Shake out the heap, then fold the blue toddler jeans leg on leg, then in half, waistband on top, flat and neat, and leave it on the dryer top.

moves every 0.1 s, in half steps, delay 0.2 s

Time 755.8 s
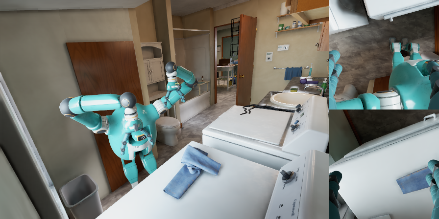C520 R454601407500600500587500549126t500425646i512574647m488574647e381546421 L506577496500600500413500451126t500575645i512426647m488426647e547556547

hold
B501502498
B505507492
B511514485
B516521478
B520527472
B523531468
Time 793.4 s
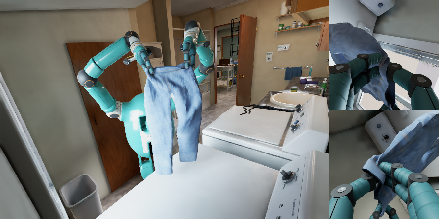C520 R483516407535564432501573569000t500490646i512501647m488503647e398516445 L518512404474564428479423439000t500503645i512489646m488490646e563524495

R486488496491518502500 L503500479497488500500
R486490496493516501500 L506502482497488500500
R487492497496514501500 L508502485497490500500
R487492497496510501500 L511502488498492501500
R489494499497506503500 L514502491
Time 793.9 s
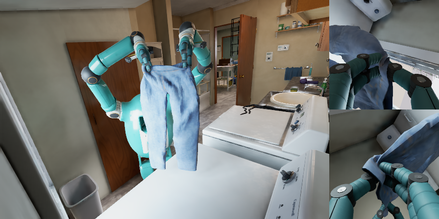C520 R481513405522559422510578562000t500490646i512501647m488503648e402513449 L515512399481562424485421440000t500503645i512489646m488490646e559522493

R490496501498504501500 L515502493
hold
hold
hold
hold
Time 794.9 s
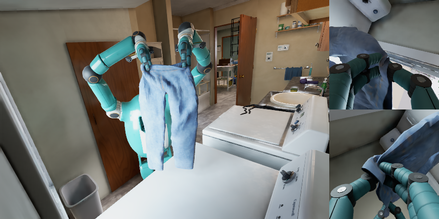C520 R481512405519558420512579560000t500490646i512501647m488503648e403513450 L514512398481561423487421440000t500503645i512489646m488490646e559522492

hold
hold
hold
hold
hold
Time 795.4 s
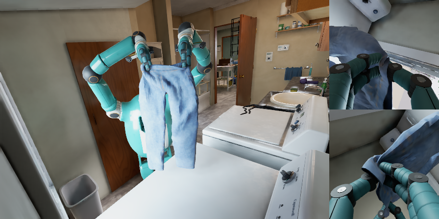C520 R481512405519558420512579560000t500490646i512501647m488503648e403513450 L514512398481561423487421440000t500503645i512489646m488490646e559522492

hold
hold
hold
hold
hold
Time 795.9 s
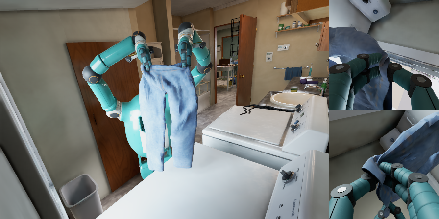C520 R481512405519558420512579560000t500490646i512501647m488503648e403513450 L514512398481561423487421440000t500503645i512489646m488490646e559522492

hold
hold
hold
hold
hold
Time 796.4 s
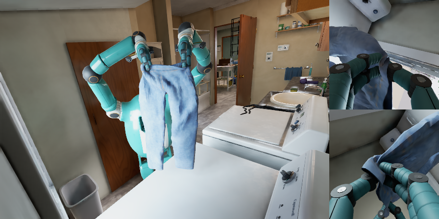C520 R481512405519558420512579560000t500490646i512501647m488503648e403513450 L514512398481561423487421440000t500503645i512489646m488490646e559522492

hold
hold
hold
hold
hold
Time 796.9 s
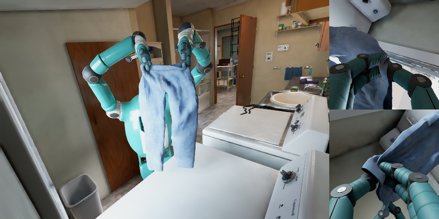C520 R481512405519558420512579560000t500490646i512501647m488503648e403513450 L514512398481561423487421440000t500503645i512489646m488490646e559522492

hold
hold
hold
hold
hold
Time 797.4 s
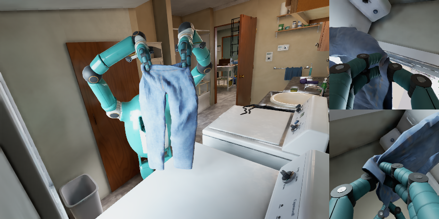C520 R481512405519558420512579560000t500490646i512501647m488503648e403513450 L514512398481561423487421440000t500503645i512489646m488490646e559522492

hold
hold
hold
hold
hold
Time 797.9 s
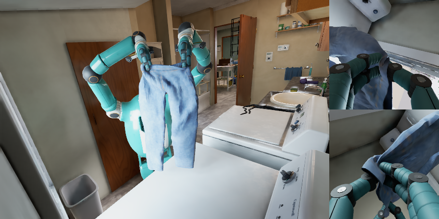C520 R481512405519558420512579560000t500490646i512501647m488503648e403513450 L514512398481561423487421440000t500503645i512489646m488490646e559522492

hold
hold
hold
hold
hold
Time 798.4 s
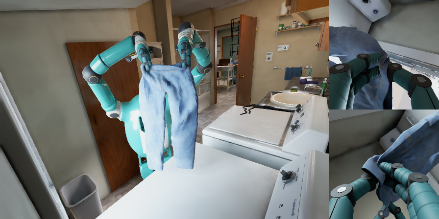C520 R481512405519558420512579560000t500490646i512501647m488503648e403513450 L514512398481561423487421440000t500503645i512489646m488490646e559522492

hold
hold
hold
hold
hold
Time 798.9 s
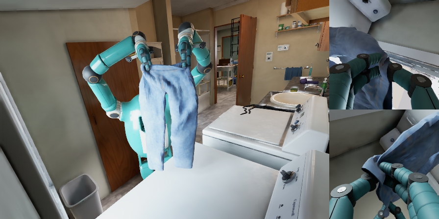C520 R481512405519558420512579560000t500490646i512501647m488503648e403513450 L514512398481561423487421440000t500503645i512489646m488490646e559522492

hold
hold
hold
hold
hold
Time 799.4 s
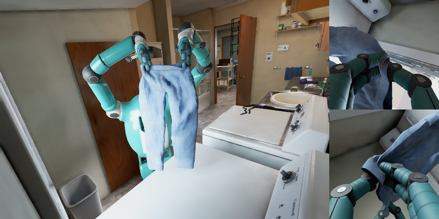C520 R481512405519558420512579560000t500490646i512501647m488503648e403513450 L514512398481561423487421440000t500503645i512489646m488490646e559522492

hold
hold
R499498498 L510504499
R506498498 L503502500
R509494498 L498498501
R510486502 L493488504499498498500
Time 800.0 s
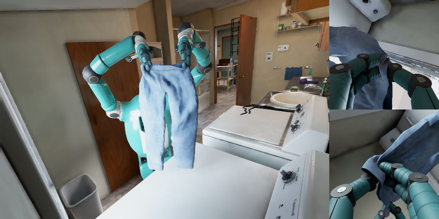C520 R481512404519558420512579560000t500490646i512501647m488503648e404513450 L514512398482561423487421440000t500503645i512489646m488490646e559522492

R510470515496500501500 L496470514494498500500
R509452526488500502500 L502452527490498503500
R508444535486500502500 L507444536487500503500
R509450532487500503500 L507448533487500503500
R504468517491500502500 L505468519
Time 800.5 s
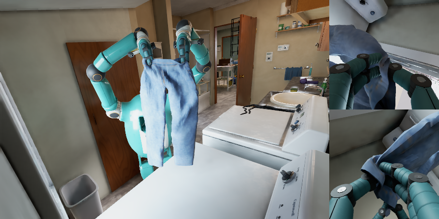C520 R483506407518555418512581557000t500490646i512501647m488503648e408510453 L514506401483558420489418443000t500503645i512489646m488490646e558520494

R499502496500500500500 L498500494502500499500
R486574436520500496500e471528453 L486574436520500493500
R477632389536500493500e456552419 L476634390536500493500e453520416
R480606407529500494500 L481608409527500495500
R495520478507498496500 L495518478506500498500
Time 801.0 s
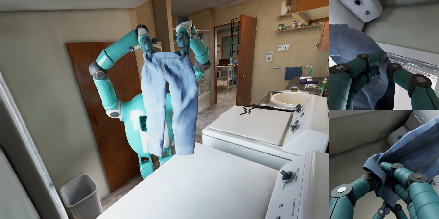C520 R484504407518554418511582557000t500490646i512501647m488503648e408510454 L514504401483558420488419443000t500503645i512489646m488490646e556520493

R515418574478498502500 L516416572480500504500
R526362627462500508500 L526360624462500508500
R520398595471502506500 L520398593471500506500
R506482516494502502500 L506484516494500502500
R485582416522500498500 L484584419523500496500
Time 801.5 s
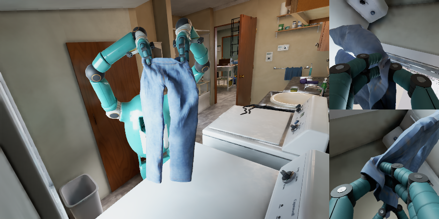C520 R484502408519553417511582555000t500490646i512501647m488503648e408509455 L514502402483556419488417445000t500503645i512489646m488490646e557519495

R474634373538500492500 L473636374538500492500
R479600413528500493500 L479600413526500494500
R495516491506500498500 L494516490504500499500
R514416579477498504500 L516414578478500505500
R526364622462500508500 L528364620462500508500
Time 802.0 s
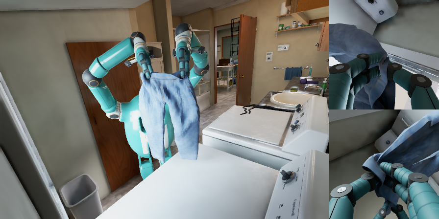C520 R481520393519564426514573567000t500490646i512501647m488503648e405517445 L511520387485568429486427433000t500503645i512489646m488490646e552523484

R519402588472500507500 L521402587473500505500e532480570
R504482515494500502500 L506484513496500501500
R483578420520502496500e476528452 L484580422523500496500
R473634377538502492500e460552418 L472634380536500493500
R481602412529500494500 L479602413526500494500
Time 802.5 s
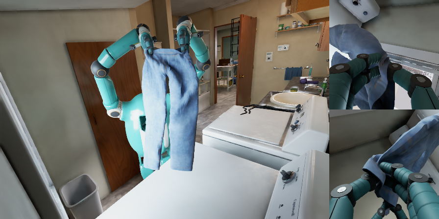C520 R485499413518550415510585552000t500490646i512501647m488503647e410508457 L515499407482553417489415448000t500503645i512489646m488490646e558519497

R494530477507498496500 L492528475
R502476514490498501500 L502474512490500501500
R501466507483500504500 L501468507483500504500
R498476488487502503500 L499478490487500503500
R499486483 L500486484
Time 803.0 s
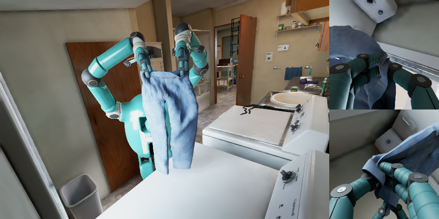C520 R481516396520562424513575565000t500490646i512501647m488503648e404515446 L511516390484566426486425436000t500503645i512489646m488490646e551522485

R499490493 L498490491
L498492504
hold
hold
hold
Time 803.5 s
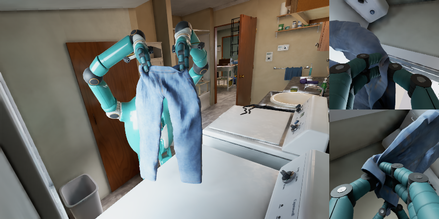C520 R481512394518558420512579560000t500490646i512501647m488503648e405515447 L511512388483561423487421440000t500503645i512489646m488490646e551522485

hold
R500498500
hold
L500498503
L501498502
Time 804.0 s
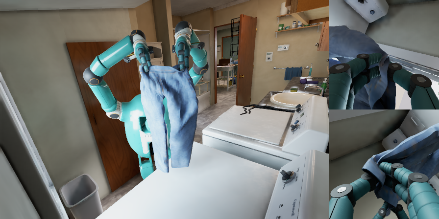C520 R481512394518558420512579560000t500490646i512501647m488503648e405515447 L511512388483561423487421440000t500503645i512489646m488490646e551522485

hold
hold
hold
hold
hold
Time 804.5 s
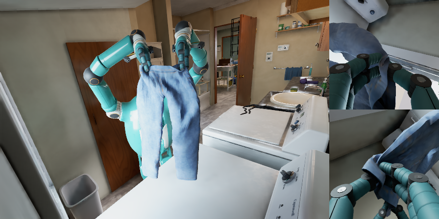C520 R481512394518558420512579560000t500490646i512501647m488503648e405515447 L511512388483561423487421440000t500503645i512489646m488490646e551522485

hold
hold
hold
hold
hold
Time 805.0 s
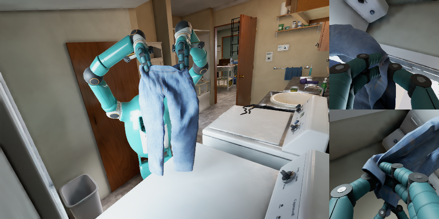C520 R481512394518558420512579560000t500490646i512501647m488503648e405515447 L511512388483561423487421440000t500503645i512489646m488490646e551522485

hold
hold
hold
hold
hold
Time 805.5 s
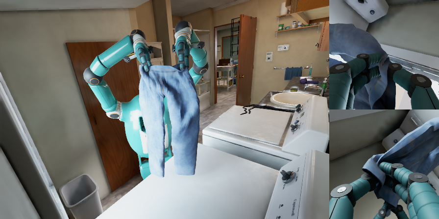C520 R481512394518558420512579560000t500490646i512501647m488503648e405515447 L511512388483561423487421440000t500503645i512489646m488490646e551522485

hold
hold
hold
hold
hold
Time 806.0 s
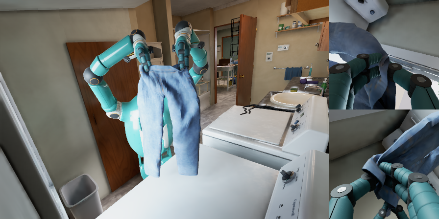C520 R481512394518558420512579560000t500490646i512501647m488503648e405515447 L511512388483561423487421440000t500503645i512489646m488490646e551522485

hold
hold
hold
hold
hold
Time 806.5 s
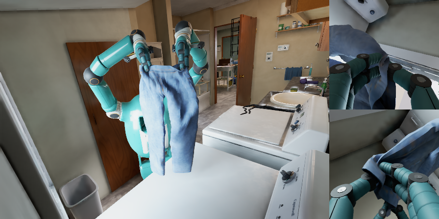C520 R481512394518558420512579560000t500490646i512501647m488503648e405515447 L511512388483561423487421440000t500503645i512489646m488490646e551522485

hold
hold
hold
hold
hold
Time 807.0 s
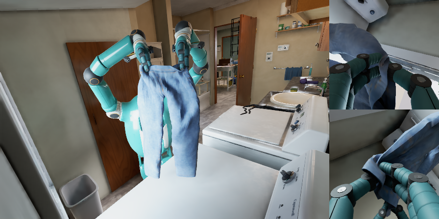C520 R481512394518558420512579560000t500490646i512501647m488503648e405515447 L511512388483561423487421440000t500503645i512489646m488490646e551522485

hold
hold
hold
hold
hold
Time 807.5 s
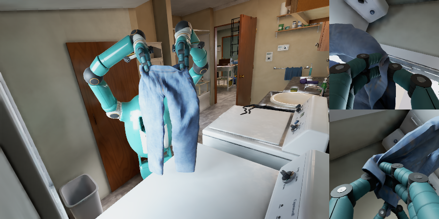C520 R481512394518558420512579560000t500490646i512501647m488503648e405515447 L511512388483561423487421440000t500503645i512489646m488490646e551522485

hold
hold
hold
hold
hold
